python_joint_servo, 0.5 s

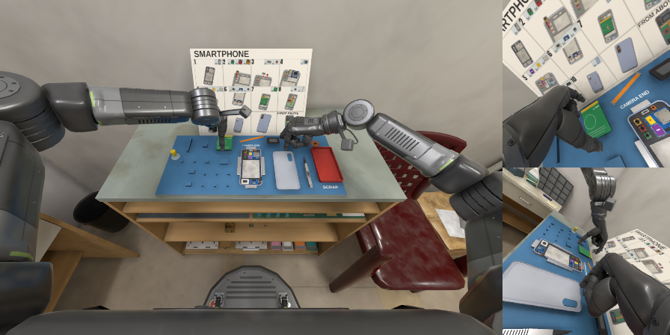R joints 66 49 -66 93 113 -50 -49, 506 -121 65, 9 33 -94, 24 91 34, 0, tips 21 45 80, 18 48 125, 6 44 75, -10 40 66, -23 39 60. L joints 102 29 -111 95 58 -60 80, 571 99 52, 1 0 -100, -100 -1 -1, 61, tips 15 5 125, 15 -99 125, 7 -43 74, -10 -41 66, -21 -39 60. Torso joints 292. Base. Head 0 50. Camera 90 -1 495, 61 0 -79, 0 -100 0
right.servo_j([1.148, 0.857, -1.146, 1.616, 1.965, -0.877, -0.862])
right.gripper.move(0.000)
right.move_thumb(0.021, 0.045, 0.080)
right.move_index(0.018, 0.048, 0.125)
right.move_middle(0.006, 0.044, 0.075)
right.move_ring(-0.010, 0.040, 0.066)
right.move_little(-0.023, 0.039, 0.060)
left.servo_j([1.778, 0.504, -1.942, 1.658, 1.014, -1.056, 1.395])
left.gripper.move(0.061)
left.move_thumb(0.015, 0.005, 0.125)
left.move_index(0.015, -0.099, 0.125)
left.move_middle(0.007, -0.043, 0.074)
left.move_ring(-0.010, -0.041, 0.066)
left.move_little(-0.021, -0.039, 0.060)
torso.move(0.292)
base.move(0.000, 0.000, 0.000)
head.move(-0.002, 0.874)

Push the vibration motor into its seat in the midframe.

right.move_middle(0.006, 0.043, 0.075)
right.move_little(-0.022, 0.038, 0.060)
left.servo_j([1.752, 0.501, -1.948, 1.645, 0.982, -1.045, 1.410])
left.gripper.move(0.060)
left.move_thumb(0.015, 0.005, 0.124)
left.move_index(0.015, -0.098, 0.126)
head.move(-0.004, 0.872)
